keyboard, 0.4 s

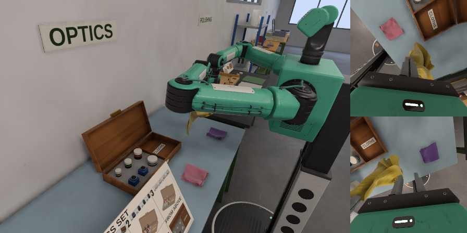R 234 483 1159, -1 100 0, 68 1 73, 31. L 144 482 988, 1 100 0, -38 0 92, 2. Base. Camera 829, 3 48 88, 100 -6 0

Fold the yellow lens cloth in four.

R> d1 r10 w3 z7 L> x1
